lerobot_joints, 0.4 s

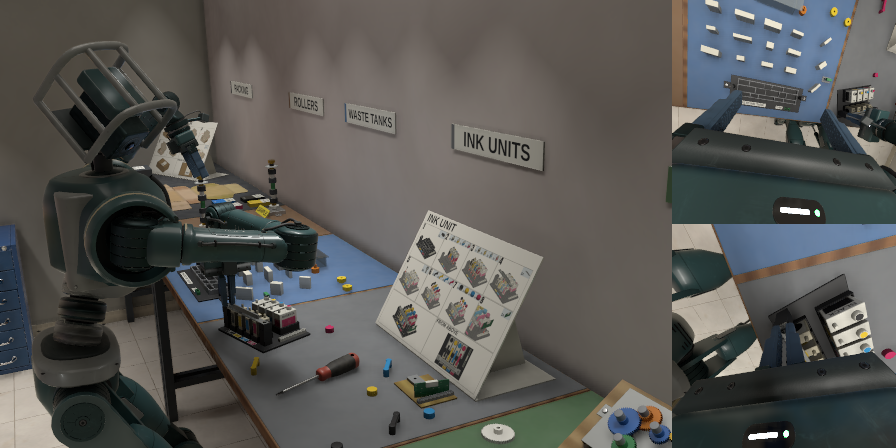R joints 81 11 -91 119 -98 92 17, 278 23 74, -1 0 -100, 100 2 -1, 7. L joints -1 85 47 121 109 -111 35, 316 387 319, 33 -16 -93, -2 -99 16, 110. Torso joints 369. Base. Camera -112 -1585 703, 38 89 -27, 92 -40 -4
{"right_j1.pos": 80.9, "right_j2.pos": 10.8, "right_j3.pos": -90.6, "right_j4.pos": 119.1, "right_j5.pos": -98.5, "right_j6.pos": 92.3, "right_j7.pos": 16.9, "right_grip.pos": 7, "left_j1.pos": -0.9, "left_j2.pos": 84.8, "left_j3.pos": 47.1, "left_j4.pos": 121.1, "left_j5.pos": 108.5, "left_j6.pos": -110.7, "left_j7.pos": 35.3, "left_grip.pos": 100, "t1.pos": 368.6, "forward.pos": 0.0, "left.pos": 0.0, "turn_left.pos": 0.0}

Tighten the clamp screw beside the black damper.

{"right_j1.pos": 78.9, "right_j2.pos": 11.3, "right_j3.pos": -89.1, "right_j4.pos": 119.1, "right_j5.pos": -99.4, "right_j6.pos": 93.8, "right_j7.pos": 66.8, "right_grip.pos": 4, "left_j1.pos": -0.9, "left_j2.pos": 84.8, "left_j3.pos": 47.1, "left_j4.pos": 121.1, "left_j5.pos": 108.6, "left_j6.pos": -110.6, "left_j7.pos": 35.3, "left_grip.pos": 100, "t1.pos": 368.7, "forward.pos": 0.1, "left.pos": 0.0, "turn_left.pos": 0.0}
